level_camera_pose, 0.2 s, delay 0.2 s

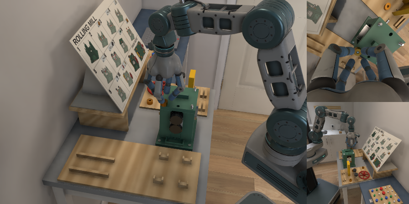R 39 651 833, 2 100 -1, 93 -2 -36, 31, tips 0 -25 157, 24 0 157, 0 25 157, -25 0 158. Base. Camera 849, 0 63 77, 100 0 0
R510663458502600499593498464031t500500500i500500500m500500500r500500500 B500500500

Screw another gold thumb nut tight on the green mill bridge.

R507660467500600500600500508030t500501500i501500500r501500500
